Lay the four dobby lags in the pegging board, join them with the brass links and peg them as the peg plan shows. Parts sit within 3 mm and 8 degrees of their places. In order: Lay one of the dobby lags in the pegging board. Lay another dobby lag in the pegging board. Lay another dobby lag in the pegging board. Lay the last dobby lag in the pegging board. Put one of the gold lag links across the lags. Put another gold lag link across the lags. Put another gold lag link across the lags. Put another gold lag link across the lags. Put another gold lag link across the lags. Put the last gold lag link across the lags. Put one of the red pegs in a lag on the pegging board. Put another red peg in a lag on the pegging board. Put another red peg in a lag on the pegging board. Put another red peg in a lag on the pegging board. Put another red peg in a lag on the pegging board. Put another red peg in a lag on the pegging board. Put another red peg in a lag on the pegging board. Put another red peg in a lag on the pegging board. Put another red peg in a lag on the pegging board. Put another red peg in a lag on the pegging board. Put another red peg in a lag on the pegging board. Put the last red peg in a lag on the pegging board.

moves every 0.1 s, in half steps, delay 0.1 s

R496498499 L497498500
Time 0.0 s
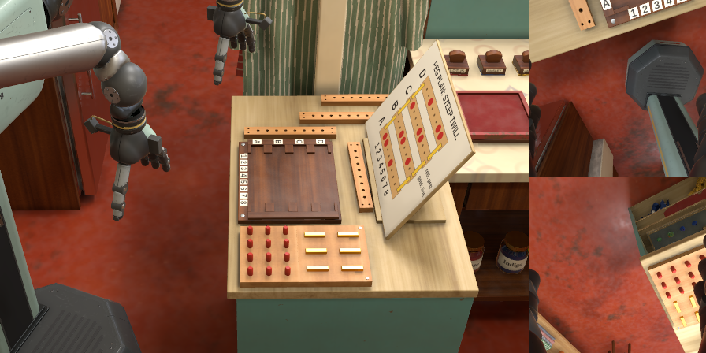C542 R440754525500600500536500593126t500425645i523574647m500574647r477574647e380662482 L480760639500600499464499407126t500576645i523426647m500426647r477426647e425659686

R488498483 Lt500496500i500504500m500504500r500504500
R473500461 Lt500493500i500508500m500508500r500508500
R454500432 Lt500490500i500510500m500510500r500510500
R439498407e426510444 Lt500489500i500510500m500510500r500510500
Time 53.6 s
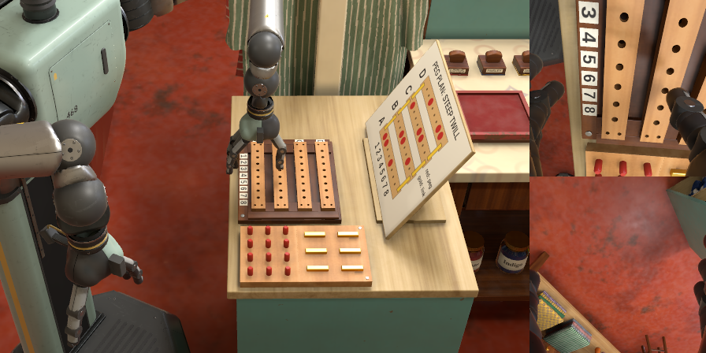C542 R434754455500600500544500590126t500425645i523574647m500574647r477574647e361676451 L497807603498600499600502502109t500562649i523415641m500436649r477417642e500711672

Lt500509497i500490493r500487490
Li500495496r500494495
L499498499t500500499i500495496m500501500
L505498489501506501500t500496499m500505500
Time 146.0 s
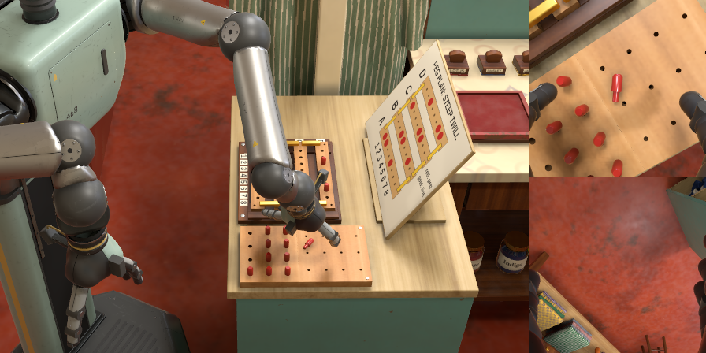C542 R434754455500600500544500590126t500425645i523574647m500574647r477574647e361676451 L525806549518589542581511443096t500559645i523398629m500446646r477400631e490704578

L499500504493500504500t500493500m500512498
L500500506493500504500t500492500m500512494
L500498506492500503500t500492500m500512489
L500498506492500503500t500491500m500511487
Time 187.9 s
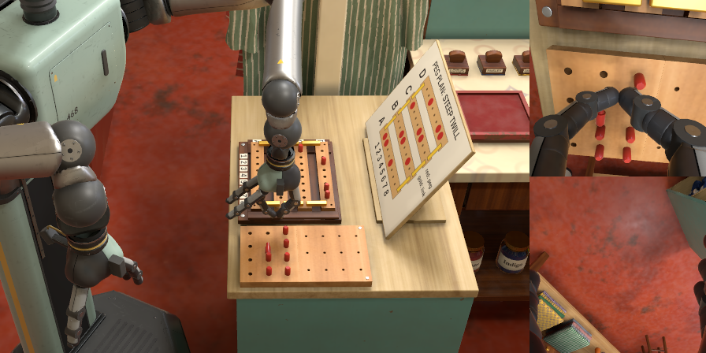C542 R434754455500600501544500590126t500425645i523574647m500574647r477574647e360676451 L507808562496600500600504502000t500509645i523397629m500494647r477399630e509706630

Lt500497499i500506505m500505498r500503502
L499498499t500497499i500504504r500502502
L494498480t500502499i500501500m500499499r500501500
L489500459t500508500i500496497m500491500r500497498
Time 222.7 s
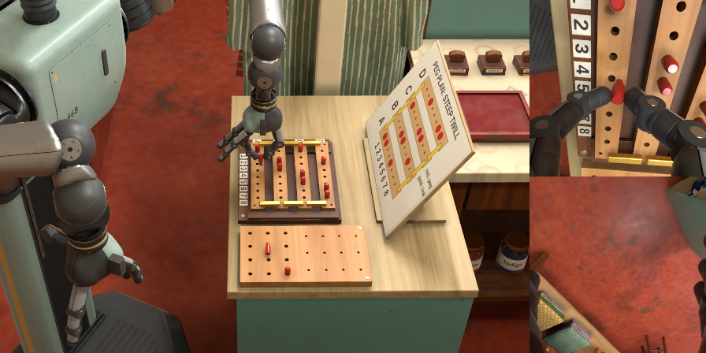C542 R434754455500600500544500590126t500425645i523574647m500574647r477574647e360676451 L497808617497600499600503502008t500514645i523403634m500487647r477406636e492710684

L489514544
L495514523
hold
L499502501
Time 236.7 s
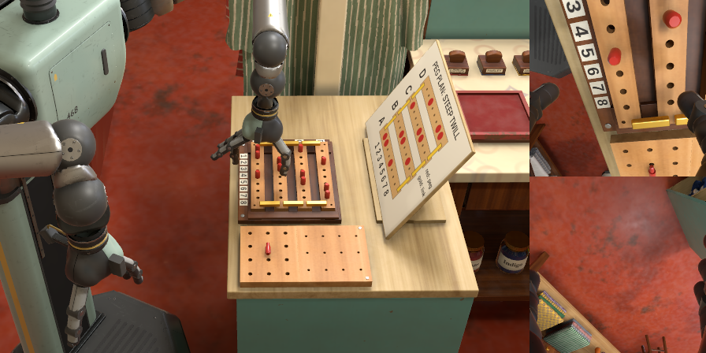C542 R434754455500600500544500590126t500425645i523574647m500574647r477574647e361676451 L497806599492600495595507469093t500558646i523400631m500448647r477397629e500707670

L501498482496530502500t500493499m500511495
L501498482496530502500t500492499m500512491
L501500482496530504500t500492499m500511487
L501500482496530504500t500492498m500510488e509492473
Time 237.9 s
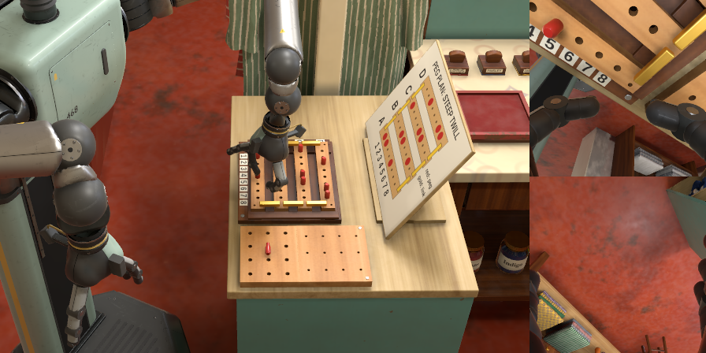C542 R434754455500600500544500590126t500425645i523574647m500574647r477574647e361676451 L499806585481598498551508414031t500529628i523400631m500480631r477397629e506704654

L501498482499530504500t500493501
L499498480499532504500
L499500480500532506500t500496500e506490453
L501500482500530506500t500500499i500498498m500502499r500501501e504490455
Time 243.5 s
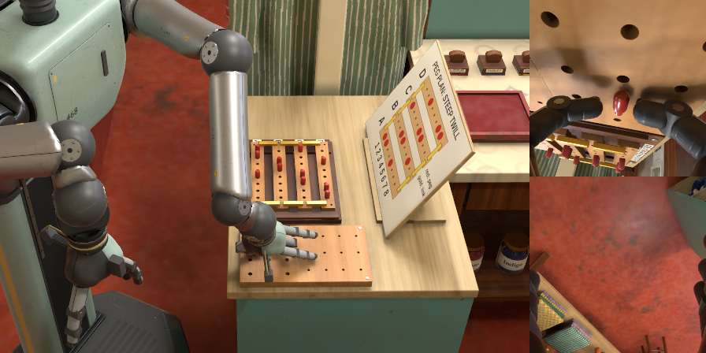C542 R434754455500600500544500590126t500425645i523574647m500574647r477574647e361676451 L503822546512587547401513500022t500521629i523405635m500481630r477400631e481709568

hold
L500500503
L500500503
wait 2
Lt500497500i500493494m500503500r500498498
Lt500495500m500504500
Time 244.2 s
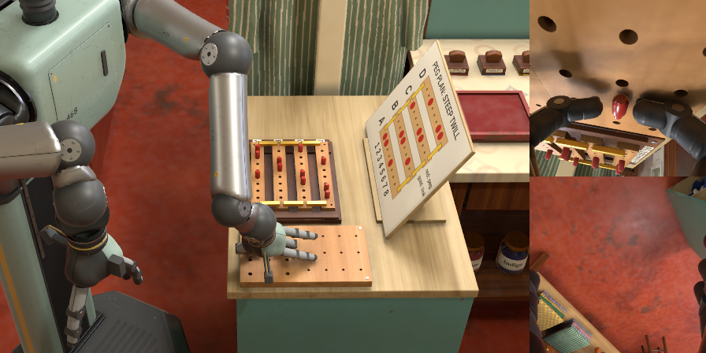C542 R434754455500600500544500590126t500425645i523574647m500574647r477574647e361676451 L503823546512588547401513500021t500520628i523404635m500482630r477400631e481710568

Li500493494m500504500
Lm500504500
Lt500497500m500504500
Lt500497500m500504500
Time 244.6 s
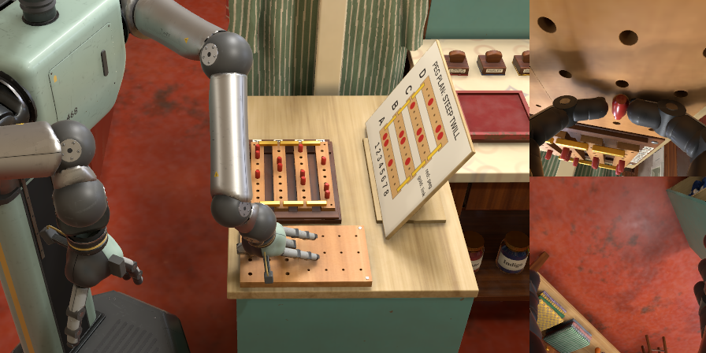C542 R434754455500600500544500590126t500425645i523574647m500574647r477574647e361676451 L503823546512588547401513500012t500516629i523399631m500486630r477400632e481710568

Lt500497500m500505500
Lt500496500m500505500
Lt500501500m500500501
Lt500499499i500500499m500502498r500498498
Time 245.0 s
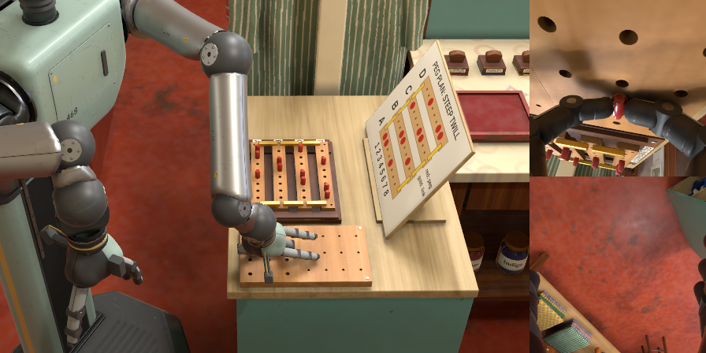C542 R434754455500600500544500590126t500425645i523574647m500574647r477574647e361676451 L503823546512587547401513500006t500514629i523399630m500489631r477400632e481710568

Lt500499498i500503503m500504497r500501501
Lt500497498i500505504m500505497r500504503
L499496504i500505504r500504503
L499490504i500504503r500504503
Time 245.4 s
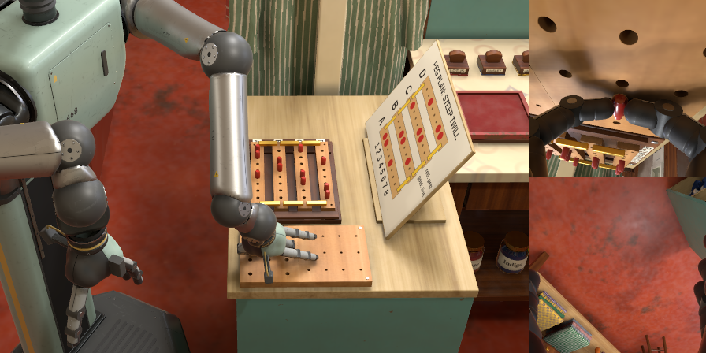C542 R434754455500600500544500590126t500425645i523574647m500574647r477574647e361676451 L503823546512587547401513500006t500514628i523404635m500490630r477404635e481709568

L499484501i500505504r500506504
L499484501m500504499r500506504
L499480504t500498499i500502501m500503499r500504502
L499472504i500498499r500502501
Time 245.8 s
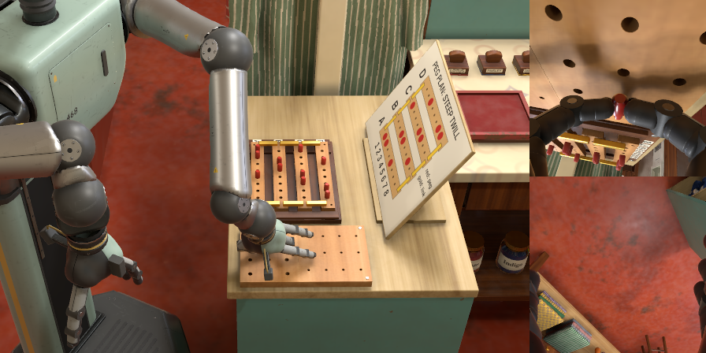C542 R434754455500600500544500590126t500425645i523574647m500574647r477574647e361676451 L503819546512588547401513500006t500514629i523408638m500490630r477410639e481707568

L500468503
L500468503i500495496
L497476503
hold
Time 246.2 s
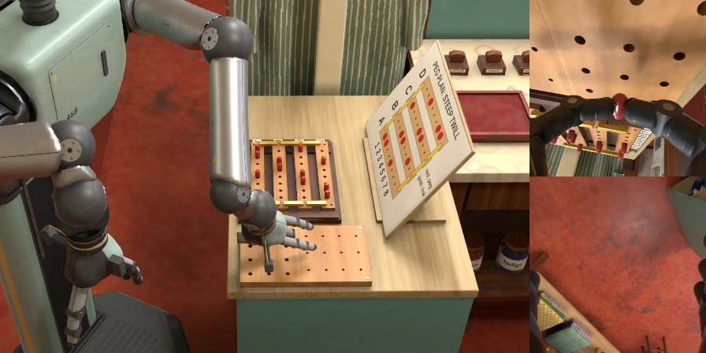C542 R434754455500600500544500590126t500425645i523574647m500574647r477574647e361676451 L502813546512588547401513500006t500514629i523408638m500490630r477410639e481702569

L500496503r500499499
hold
hold
hold
hold
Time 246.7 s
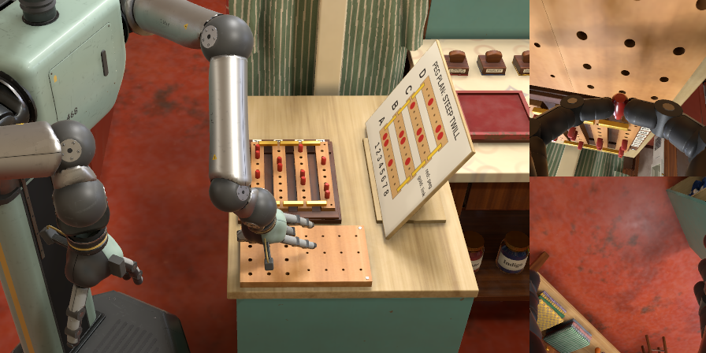C542 R434754455500600500544500590126t500425645i523574647m500574647r477574647e361676451 L503813546512587547401513500006t500514629i523409638m500490630r477410638e481702569

L497498506
hold
hold
hold
L499478504
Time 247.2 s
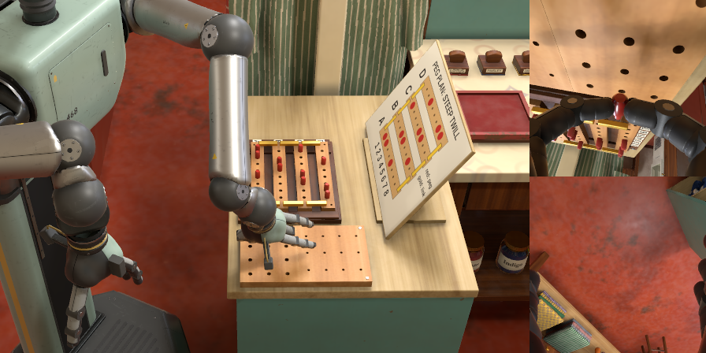C542 R434754455500600500544500590126t500425645i523574647m500574647r477574647e361676451 L503813546512587547401513500006t500514629i523409638m500490630r477410638e481701570

L500460506497496500500
L500466511494488500500
L502482516492480500500t500499500
L503494520487476499500i500495496r500499500
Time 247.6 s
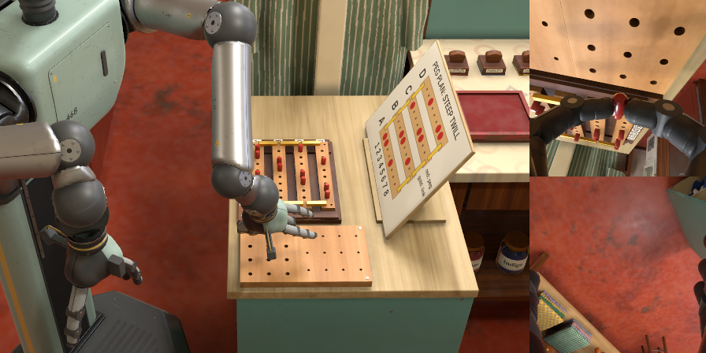C542 R434754455500600500544500590126t500425645i523574647m500574647r477574647e361676451 L503807548508589545401513491006t500514629i523409638m500490630r477410638e484696575

L503498520487472499500m500502499
L503498520487472499500t500498500r500498499
L502498521486470498500i500495496
L502498521487472496500r500498499
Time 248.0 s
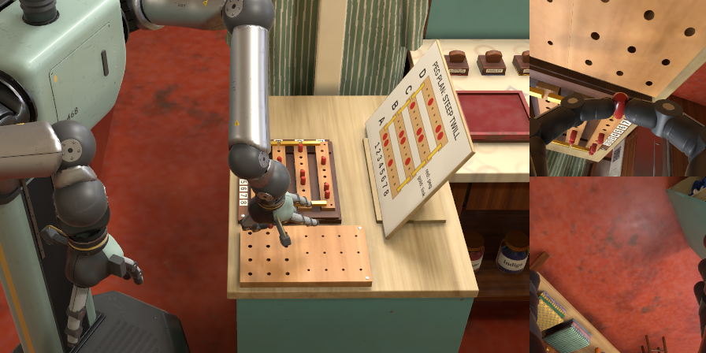C542 R434754455500600500544500590126t500425645i523574647m500574647r477574647e360676451 L504806552501593536406513469006t500514629i523407637m500490630r477408637e492695586

L502498524487470496500i500495496
L501498523486470495500r500499499
L502498521486472495500r500498499
L504498523489472495500
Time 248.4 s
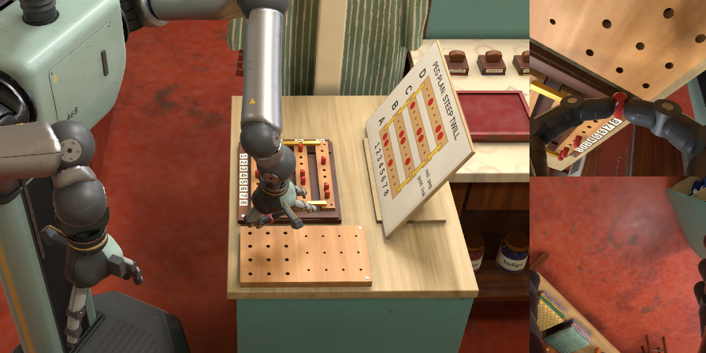C542 R434754455500600500544500590126t500425645i523574647m500574647r477574647e360676451 L504806556497596526415512448006t500514629i523406636m500490631r477406636e499694598

L502498521490470493500r500499499
L502500521488472492500r500499499
L502500521488472492500
L501498523488470492500r500501500
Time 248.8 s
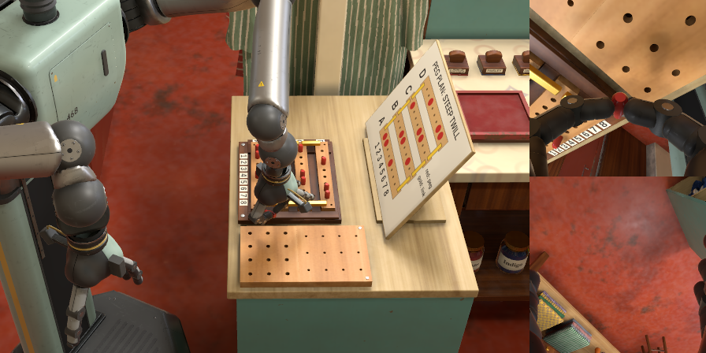C542 R434754455500600501544500590126t500425645i523574647m500574647r477574647e360676451 L505806560498598518430511430006t500514629i523405636m500490631r477404635e503694610

L501498523490472490500
L502498521490472490500
L501498520491472489500
L501498520491472489500
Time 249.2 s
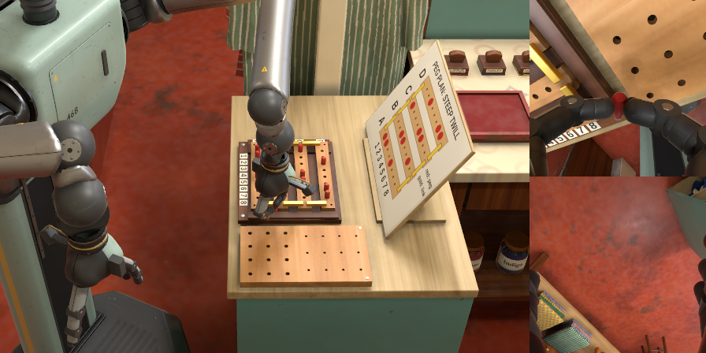C542 R434754455500600500544500590126t500425645i523574647m500574647r477574647e360676451 L505806564502599510448510415006t500514629i523405636m500490631r477406636e506695619

L502498521491472489500
L502500521493472487500
L501500520494472486500
L501498520495472487500
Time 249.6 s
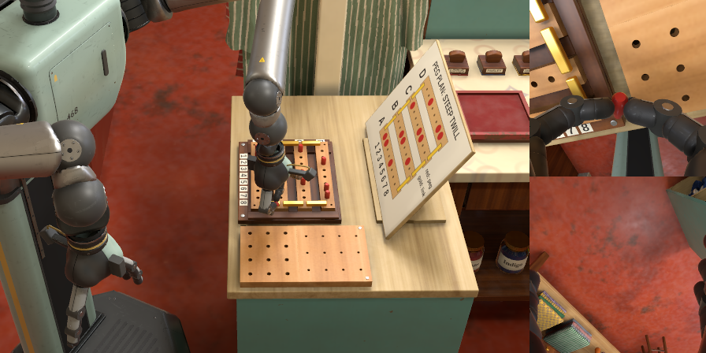C542 R434754455500600500544500590126t500425645i523574647m500574647r477574647e360676451 L506806568510599506468509406006t500514629i523405636m500490631r477406636e507696625

L501498520495472487500
L501500520494472486500r500499500
L501500520495472487500
L499498521497472486500
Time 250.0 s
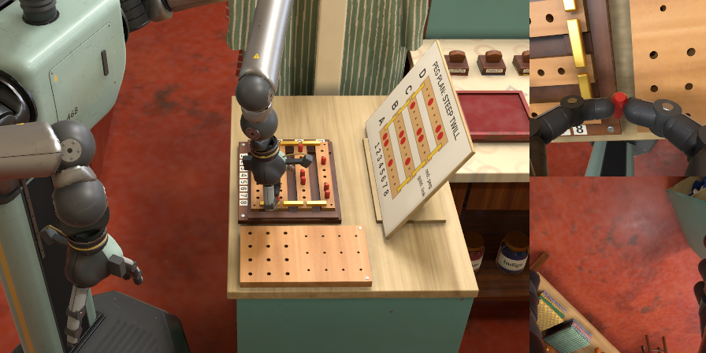C542 R434754455500600500544500590126t500425645i523574647m500574647r477574647e360676451 L507806571518598505491507401006t500514629i523405636m500490631r477405635e507696628

L501498520498472484500
L502498518500472486500
L499500518500472486500
L499500518500472486500
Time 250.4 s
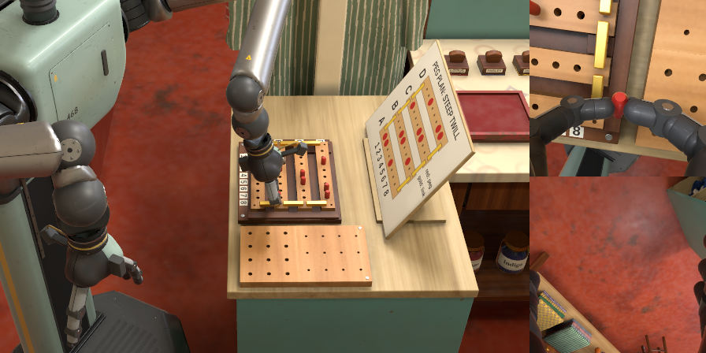C542 R434754455500600500544500590126t500425645i523574647m500574647r477574647e360676451 L507806575528596509513506401006t500514629i523405636m500490631r477405635e507696626

L501500517501474487500e496494472
L502498518502472486500e492484462
L501498520502472486500e487480455
L501498520502472486500e487486458
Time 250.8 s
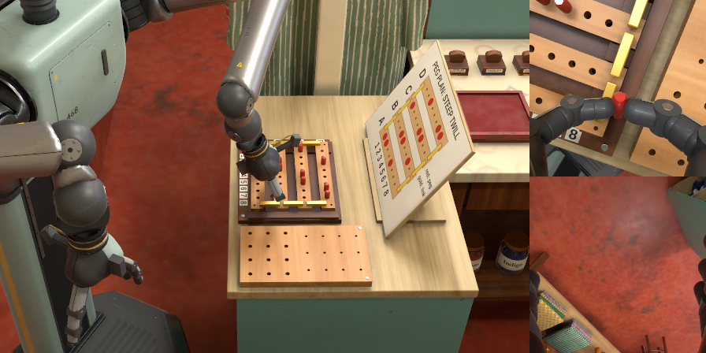C542 R434754455500600500544500590126t500425645i523574647m500574647r477574647e360676451 L508806579534592517534504406006t500514629i523405636m500490631r477405635e505694618

L502498518505472486500e487488455
L502500518507472487500e484490450
L502500518504472487500e484492455
L501500517505472486500e484490455
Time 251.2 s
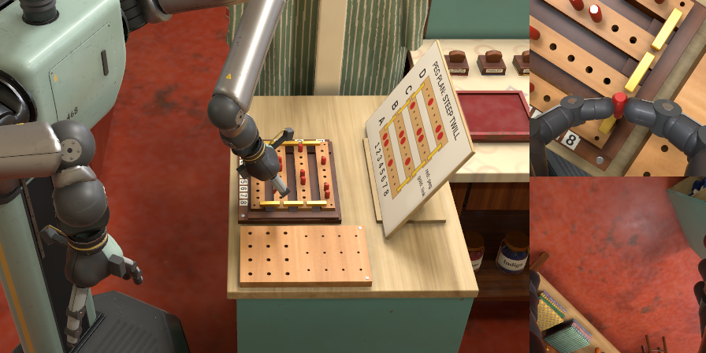C542 R434754455500600500544500590126t500425645i523574647m500574647r477574647e360676451 L508806583539588528554503416006t500514629i523405636m500490631r477405635e502691609

L502498518508472488500e480492451
L502498518508474488500e483498457
L501500517508474488500e485500461
L502500518510472490500e479498455
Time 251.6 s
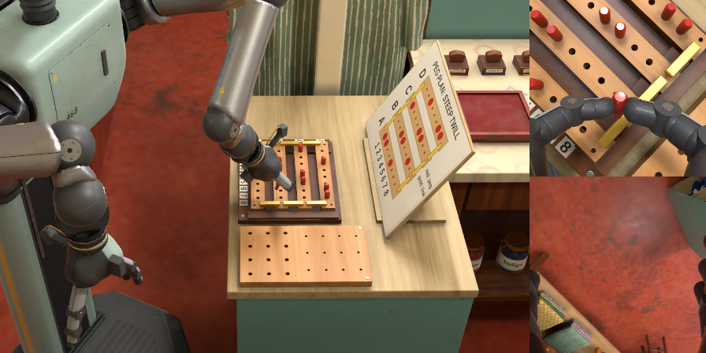C542 R434754455500600500544500590126t500425645i523574647m500574647r477574647e360676451 L509806587539582541570502429006t500514629i523405636m500490631r477405635e498690599

L503500517510472490500e476498453
L503498517510472490500e477500457
L502498518510472490500e485510467
L502500518510474493500e491518475
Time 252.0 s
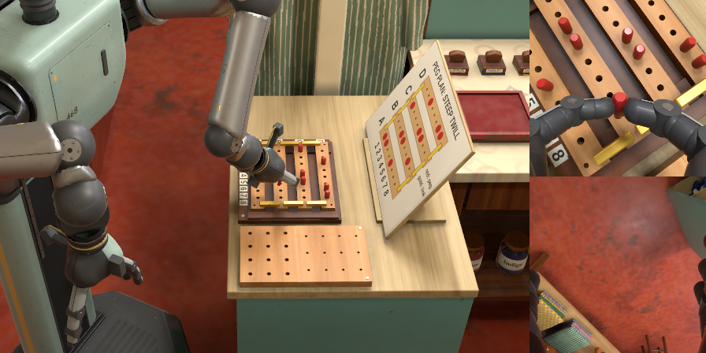C542 R434754455500600500544500590126t500425645i523574647m500574647r477574647e361676451 L509806590535576555584501446006t500514629i523405636m500490631r477405635e494690590

L502502518510474493500e488516472
L503500517510474493500e483514468
L502500516511476494500
L502508513510480495500
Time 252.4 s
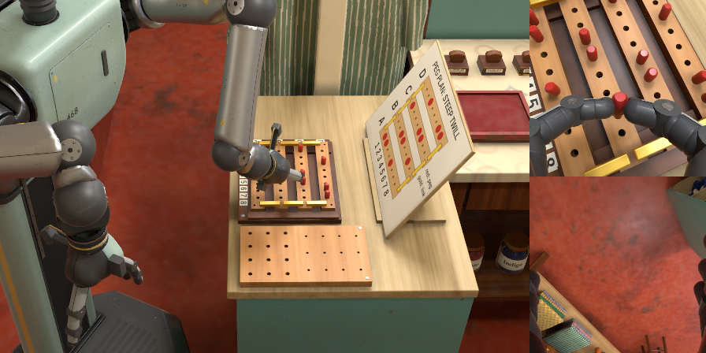C542 R434754455500600500544500590126t500425645i523574647m500574647r477574647e361676451 L510806594526569567593500464006t500514629i523405636m500490631r477405635e491694584

L503518511507486496500e510544493
L502528510504492498500e513546498
L499532507e508542497
L499522504
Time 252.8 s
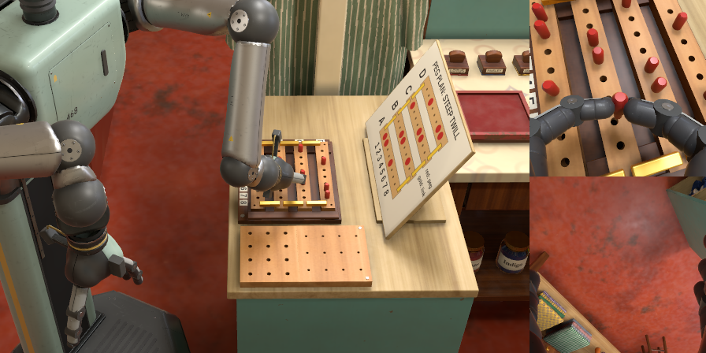C542 R434754455500600500544500590126t500425645i523574647m500574647r477574647e361676451 L510812596522566571596500470006t500514629i523405636m500490631r477405635e493703584

L499506501499500499500
hold
hold
L499502501
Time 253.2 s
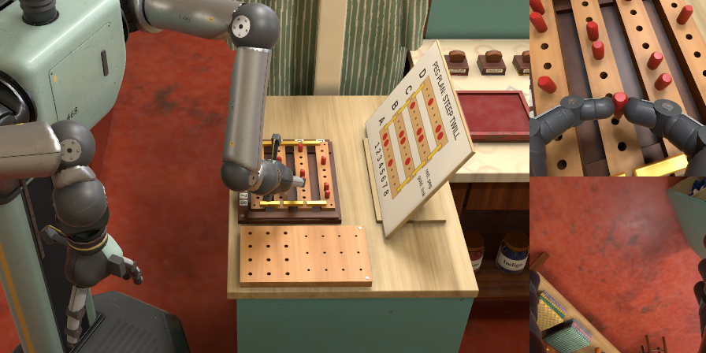C542 R434754455500600500544500590126t500425645i523574647m500574647r477574647e360676451 L510813595522567571596499471006t500514629i523405636m500490631r477405635e494703584

L497506500
L496508499
L496508499
hold
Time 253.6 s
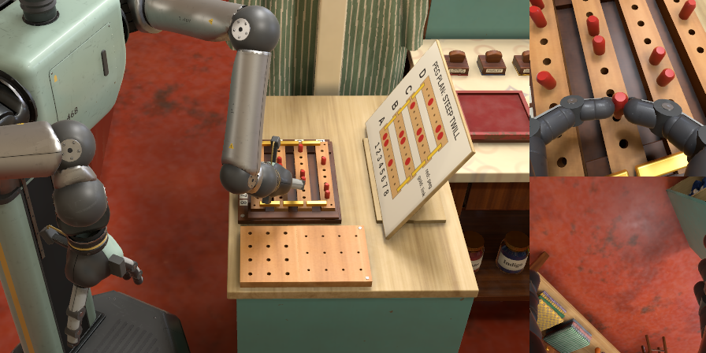C542 R434754455500600500544500590126t500425645i523574647m500574647r477574647e360676451 L510815595522567571596499470006t500514629i523405636m500490631r477405635e493705583

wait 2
L500502503
hold
L500504503
L500504503
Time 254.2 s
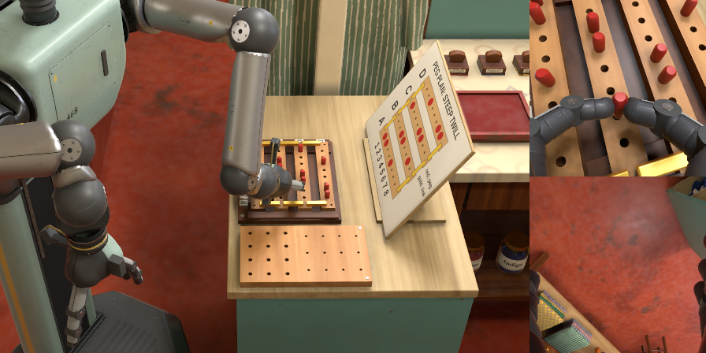C542 R434754455500600500544500590126t500425645i523574647m500574647r477574647e360676451 L510815595522567571596499470006t500514629i523405636m500490631r477405635e493706583

L499504504
L499504504
hold
hold
